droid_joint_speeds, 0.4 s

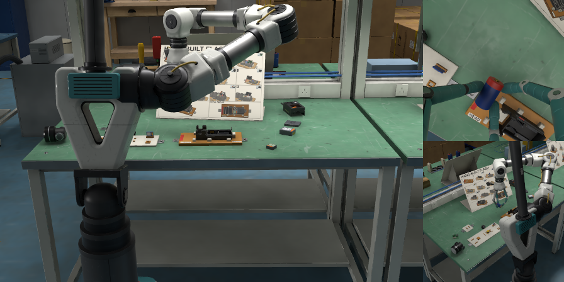R joints 142 55 -113 120 -67 87 -38, 438 -173 911, 0 1 -100, 15 -99 -1, 26, tips 0 -23 200, 15 10 198, -14 10 199. Torso joints 178. Base. Camera -1201 -416 1398, 93 8 -35, 8 -100 -2

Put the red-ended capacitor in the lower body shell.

[0.17, 0.75, -0.10, 0.24, -0.20, 0.35, -0.20, 0.94, 0.000, 0.000, 0.000, 0.000, 0.000, 0.000, 0.000, 0.000, 0.000, 0.000, 0.000, 0.000, 0.000]
